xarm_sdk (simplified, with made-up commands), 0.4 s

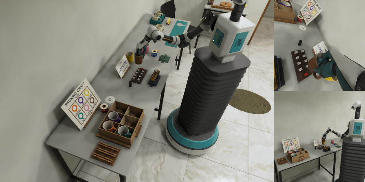R 487 -363 197, -6 2 -100, 100 -2 -6, 0, tips 17 37 125, 22 52 122, 5 50 118, -10 40 66, -21 39 60. Base. Camera 992 940 1227, -23 -64 -73, -95 32 1
arm.set_servo_cartesian([486.8, -362.8, 196.5, -176.3, -1.2, 88.9])
arm.set_gripper_position(0)
arm.move_thumb(17.1, 37.2, 125.1)
arm.move_index(22.3, 52.3, 121.7)
arm.move_middle(5.4, 50.2, 117.9)
arm.move_ring(-10.0, 40.1, 66.4)
arm.move_little(-21.0, 38.7, 59.8)
base.move(0.0, 0.0, 0.0)

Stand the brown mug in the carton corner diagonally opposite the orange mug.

arm.set_servo_cartesian([526.1, -323.5, 196.9, -175.6, -1.0, 62.1])
arm.move_thumb(16.1, 69.6, 109.5)
arm.move_index(19.7, 39.0, 114.7)
arm.move_middle(5.0, 37.7, 108.7)
arm.move_ring(-10.1, 40.3, 65.5)
arm.move_little(-20.7, 38.6, 59.8)
